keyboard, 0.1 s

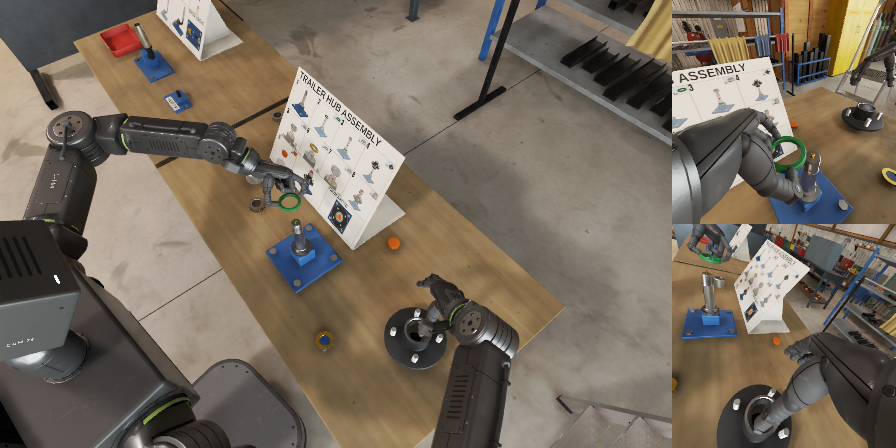R 145 755 281, -34 94 4, 12 0 99, 81, tips 13 -10 103, 18 89 104, 3 90 105, -11 90 102, -24 88 86. L -134 738 527, 25 79 -56, -91 0 -41, 29, tips 13 -13 91, 13 -70 92, 5 -38 53, -8 -35 47, -18 -35 43. Base. Camera 936, -3 84 54, 100 3 0

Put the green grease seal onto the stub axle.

L> d2 f4 s6 e2 x15
